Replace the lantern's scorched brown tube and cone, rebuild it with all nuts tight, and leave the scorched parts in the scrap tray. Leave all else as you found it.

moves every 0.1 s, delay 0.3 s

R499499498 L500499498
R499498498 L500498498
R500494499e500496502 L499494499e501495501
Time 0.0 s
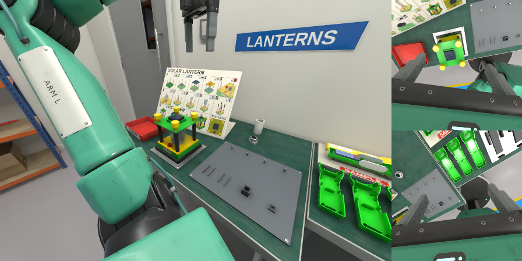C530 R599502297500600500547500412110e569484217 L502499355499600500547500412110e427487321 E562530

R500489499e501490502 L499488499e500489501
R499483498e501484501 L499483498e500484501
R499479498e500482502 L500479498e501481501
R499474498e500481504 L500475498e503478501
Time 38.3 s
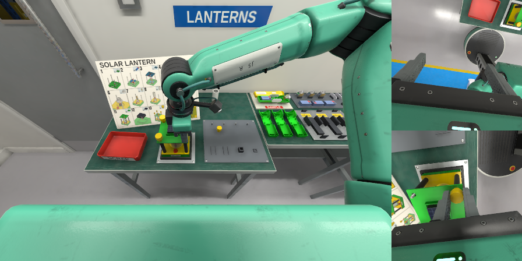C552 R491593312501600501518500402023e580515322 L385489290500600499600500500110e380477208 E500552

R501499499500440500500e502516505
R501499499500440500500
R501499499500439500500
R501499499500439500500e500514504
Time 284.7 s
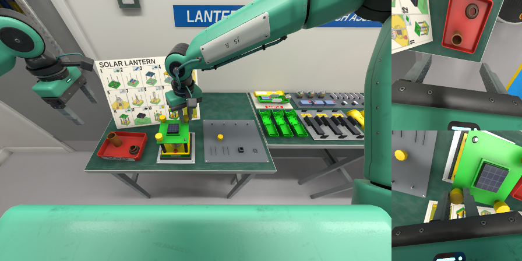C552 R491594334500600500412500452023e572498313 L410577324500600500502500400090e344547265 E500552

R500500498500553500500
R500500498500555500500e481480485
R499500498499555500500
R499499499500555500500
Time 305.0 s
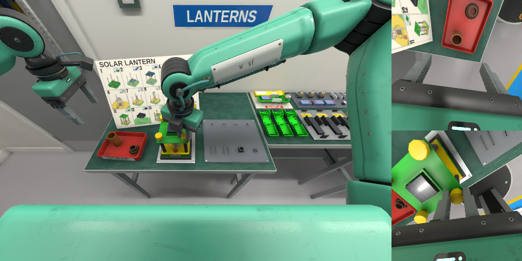C552 R491593311501600501586500448023e579511320 L409577324500600500502500400090e344547265 E500552

R501500499500562500500e490477487
R501500499501562500500
R500500499501561500500
R500500499500561500500e485476482
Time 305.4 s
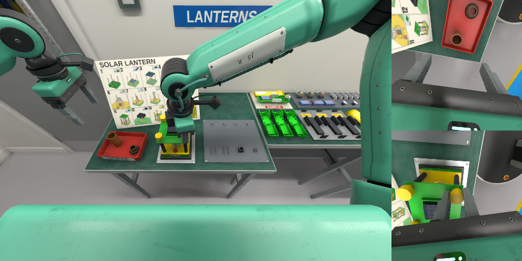C552 R491594311501600500513500401023e576502315 L409577324500600500502500400090e344547265 E500552

R501500499500561500500
R501500499501561500500
R501500500501561500500e477475476
R501500500500561500500
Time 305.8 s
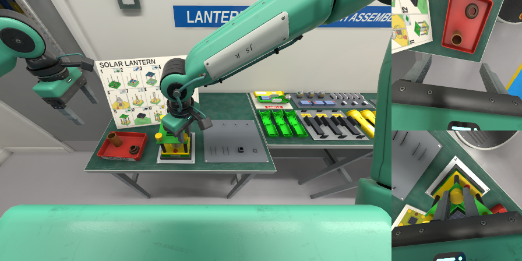C552 R491594311500600500430500428023e570491308 L409577324500600500502500400090e344547265 E500552

R501500499500561500500
R501500499500561499500
R501500499500557499500
R501500499501536499500
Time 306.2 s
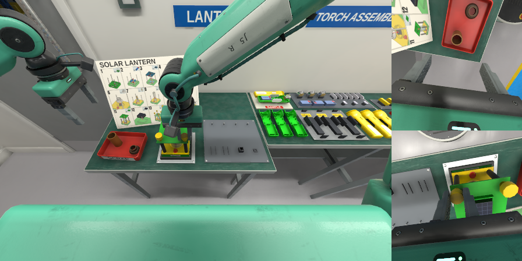C552 R491594312500600500402500521023e560478295 L410577325500600500502500400090e344547265 E500552

R501500499501514499500
hold
hold
R501500499500474500515
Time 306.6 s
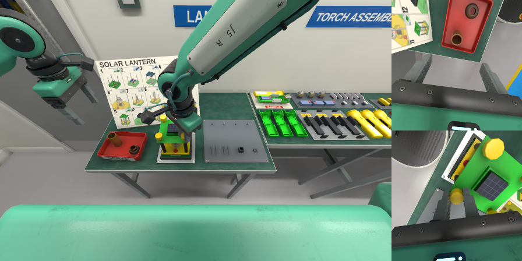C552 R491594312500600500434500575023e553473288 L410577325500600500502500400090e345547265 E500552

R501500499500449500500
R502500500500439500500
R502499500500439500500
R501499499500439500500e522525528
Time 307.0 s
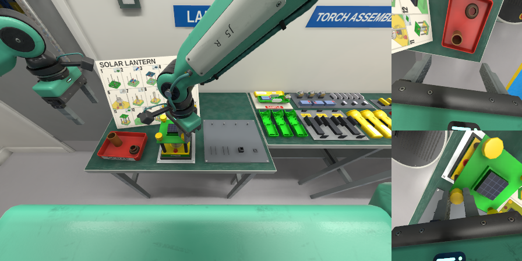C552 R491594312500600501427500568027e554474289 L410577325500600500502500400090e345547265 E500552

R500499499500439500500
R500499499500439500500
R501499499500439500500e517527522
R501500499500439500500
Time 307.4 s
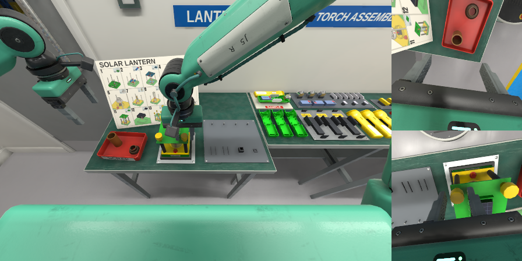C552 R491594311500600500401500485038e565484301 L410577324500600500502500400090e344547265 E500552

R501500499500439500500
R501499499500439501500e512526517
R501499499500439501500
R501499498500439500500
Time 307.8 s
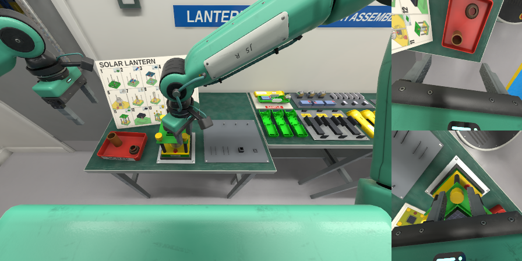C552 R491594311501600500460501408038e574498313 L410577324500600500502500400090e344547265 E500552

R501500499500439500500e507523512
R501500499500439500500
R501499499500439500500
R501499499500439500500e504521509
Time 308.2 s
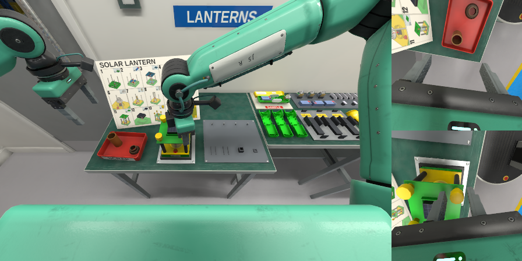C552 R491594311501600500547500412038e578508318 L410577324500600500502500400090e344547265 E500552

R501499500500439500500
R501500499500439500500e503518507
R501500499500439500500
R500499498501439500500
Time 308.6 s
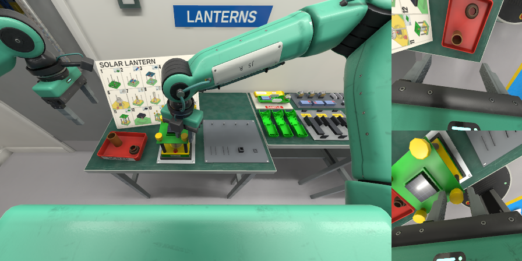C552 R491594311500600500596500471038e580514321 L410577324500600500502500400090e344547265 E500552

R501499499501439500500e502518506
R501500499500438500500
R501500499500447500462
R501500499500489500500e499502501
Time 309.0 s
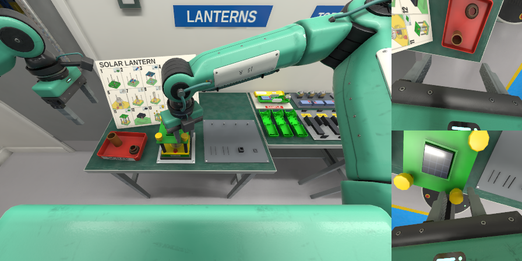C552 R491594311500600501575499566038e582524325 L410577324500600500502500400090e344547265 E500552

R501499499500534500500
R501499499500556500500e497484495
R501499499500561500500
R501499499500562500500e497483494
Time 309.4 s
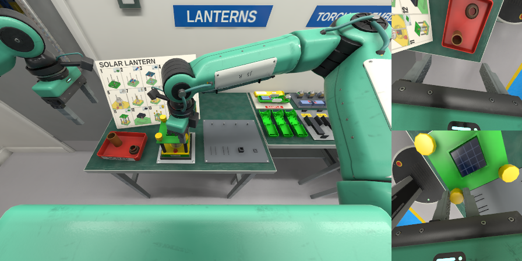C552 R491594311500600500535500594023e582527326 L410577324500600500502500400090e344547265 E500552

R501499499500562500500
R501499499500561500500e495481493
R501499499500561500500
R501499499500561500500e495481492
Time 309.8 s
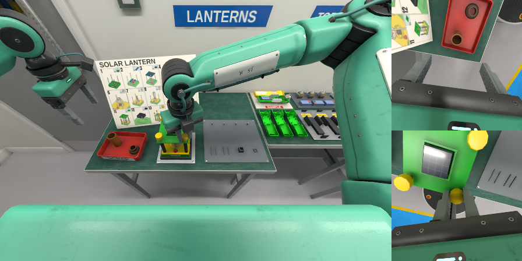C552 R491594311500600501594500535023e581520323 L410577324500600500502500400090e344547265 E500552

R501499499500561500500
R501499499500561500500e493479490
R501499499500561500500
R501499499500561500500e490477488
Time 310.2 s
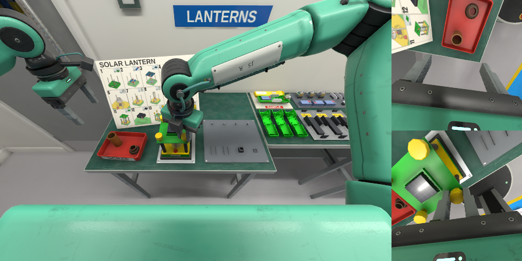C552 R491594311501600501586500448023e579512320 L410577324500600500502500400090e344547265 E500552

R501499499500562500500
R501499499500562500500
R501499499500562500500e488476484
R501499499500562500500
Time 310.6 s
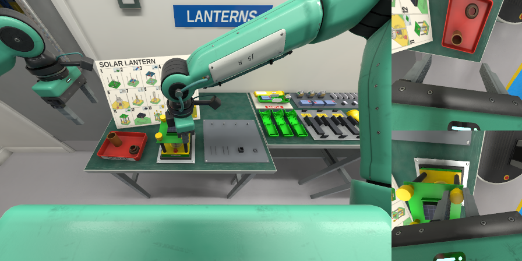C552 R491594311501600500502500400023e575500314 L410577324500600500502500400090e344547265 E500552

R501499499501562500500
R501499499501563500500
R501499499500563500500e478474476
R501499499500563500500
